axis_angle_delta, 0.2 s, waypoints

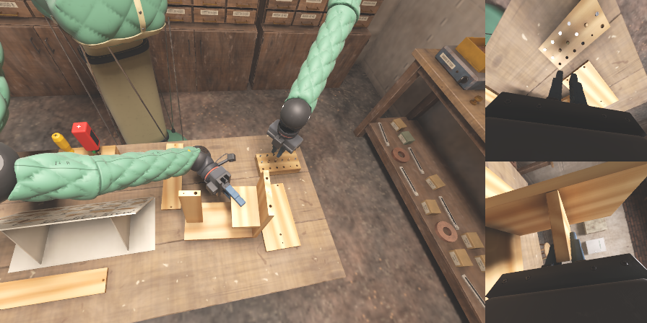R 786 41 176, 99 14 -1, 1 -2 100, 16. L 695 275 163, 0 0 -100, 99 17 0, 14. Base. Camera 950 -182 868, -35 39 -85, 58 80 13

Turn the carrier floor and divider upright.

right position: -0.6 -0.6 4.6; rotation: 0.99 0.07 0.11 8.8; gripper: 0.0
left position: -0.6 4.4 1.4; rotation: -0.52 -0.83 0.19 0.1; gripper: 1.4
